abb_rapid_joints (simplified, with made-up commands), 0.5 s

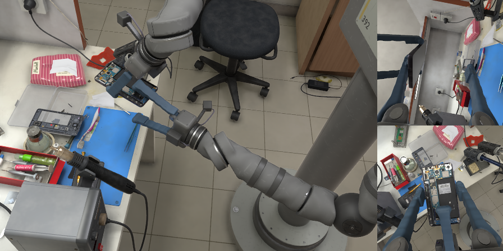R joints 92 6 -99 71 -151 110 69, 678 -41 253, 41 -32 -86, -61 -79 0, 74. L joints 19 16 -38 91 56 -3 59, 648 -20 185, 79 -61 7, 5 -4 -100, 124. Camera 642 621 961, -12 -58 -80, -99 12 6
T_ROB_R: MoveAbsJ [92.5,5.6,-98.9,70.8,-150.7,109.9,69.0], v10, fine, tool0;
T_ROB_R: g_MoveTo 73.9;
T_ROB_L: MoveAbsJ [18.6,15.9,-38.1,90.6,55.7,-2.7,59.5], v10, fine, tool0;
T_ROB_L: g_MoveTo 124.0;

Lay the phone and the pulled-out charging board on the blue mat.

T_ROB_R: MoveAbsJ [92.5,5.6,-98.8,70.8,-150.6,109.9,68.9], v10, fine, tool0;
T_ROB_R: g_MoveTo 64.8;
T_ROB_L: MoveAbsJ [17.8,16.6,-38.2,91.4,55.7,-2.3,59.4], v20, fine, tool0;
